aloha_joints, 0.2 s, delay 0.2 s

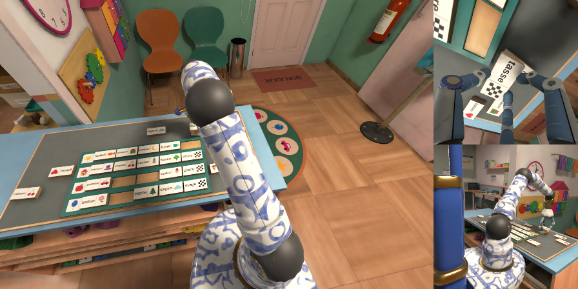R joints -27 43 -25 76 20 64 2, 604 111 72, 1 1 -100, 100 -5 1, 43, tips 0 -36 147, 20 17 144, -20 17 144. Torso joints 496. Base. Camera 14 138 664, 61 -11 -79, -18 -98 0
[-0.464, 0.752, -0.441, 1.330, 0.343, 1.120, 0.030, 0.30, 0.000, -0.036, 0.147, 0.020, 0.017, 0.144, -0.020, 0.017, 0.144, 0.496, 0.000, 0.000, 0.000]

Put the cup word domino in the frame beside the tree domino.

[-0.607, 0.643, -0.428, 1.565, 0.313, 0.996, 0.091, 0.20, 0.000, -0.022, 0.143, 0.018, 0.007, 0.143, -0.017, 0.008, 0.142, 0.496, 0.000, 0.000, 0.000]
